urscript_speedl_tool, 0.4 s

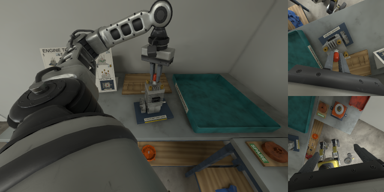R 370 20 -65, 0 100 0, 60 0 -80, 110. L 49 219 360, 0 100 0, -85 0 52, 16. Base. Head 53 42. Camera 441, 0 67 74, 100 0 0

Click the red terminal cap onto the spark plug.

speedl(in_tool([0.000, 0.000, 0.000, 0.00, 0.00, 0.00]), a=5) # right
rq_move(0) # right
speedl(in_tool([-0.001, 0.000, -0.008, 0.00, 0.01, -0.01]), a=5) # left
rq_move(176) # left
set_base([0.000, 0.000, 0.000])
set_head([0.00, 0.00])
